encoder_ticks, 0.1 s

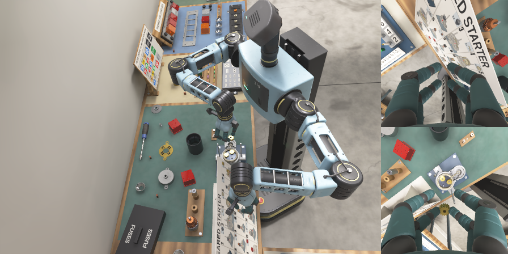R joints 89 5 -80 111 -88 100 80, 292 66 1044, 0 0 -100, -90 -45 0, 34, tips 19 -25 131, 19 25 131, -19 15 130, -19 -16 130. L joints 107 82 -92 113 -82 102 -31, 403 374 1079, 0 -1 -100, 47 -88 1, 9, tips 19 12 131, 19 -13 131, -19 -13 131, -19 13 131. Torso joints 725. Base. Camera 600 733 2124, -14 -58 -80, -89 43 -16
3063,2100,1137,3308,1052,3183,2956,34,19,-25,131,19,25,131,-19,15,130,-19,-16,130,3267,2983,997,3328,1118,3213,1698,9,19,12,131,19,-13,131,-19,-13,131,-19,13,131,725,0,0,2048

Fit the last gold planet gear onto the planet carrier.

3054,2104,1124,3312,1039,3173,2955,33,19,-25,131,19,25,131,-19,-7,119,-19,7,119,3267,2983,997,3329,1118,3213,1699,10,19,13,131,19,-13,131,-19,-13,131,-19,13,131,725,0,0,2048
